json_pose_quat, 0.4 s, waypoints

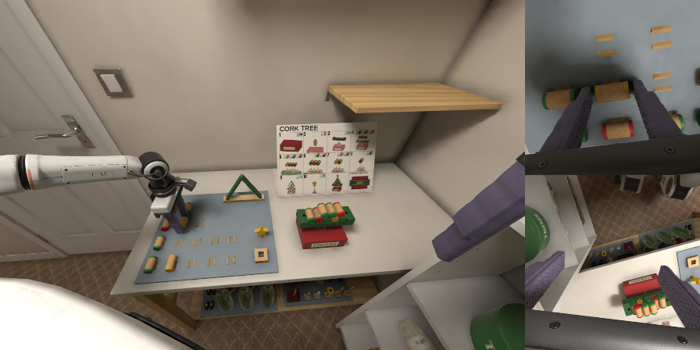R 310 -200 384, 0 0 -100, 0 100 0, 128. L 392 427 28, 0 0 -100, -91 -42 0, 57. Base. Head 20 41. Camera 149 29 571, 71 26 -66, 35 -94 0
{"right": {"position": [0.310, -0.200, 0.384], "rotation": [0.000, 0.000, -1.000, 0.000], "gripper": 0.128}, "left": {"position": [0.392, 0.427, 0.028], "rotation": [0.001, -0.842, 0.539, 0.001], "gripper": 0.057}, "base": [0.000, 0.000, 0.000], "head": [0.354, 0.714]}

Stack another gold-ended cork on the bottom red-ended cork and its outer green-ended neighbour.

{"left": {"rotation": [-0.001, -0.841, 0.541, 0.002], "gripper": 0.031}}
